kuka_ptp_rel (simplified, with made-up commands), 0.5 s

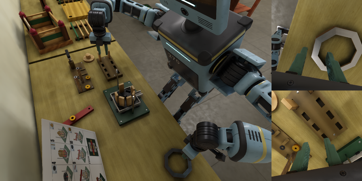R joints 134 68 -93 118 100 -97 -5, 432 -331 990, 0 0 -100, -82 57 0, 32. L joints 139 80 -119 130 -93 81 -35, 370 367 876, 0 0 -100, 99 11 0, 40. Torso joints 386. Base. Camera 687 383 1566, -36 -50 -79, -83 55 3

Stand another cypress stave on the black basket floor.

R: PTP_REL {A1 -2.57, A2 9.01, A3 -0.54, A4 -3.47, A5 -4.17, A6 0.01, A7 -32.14}
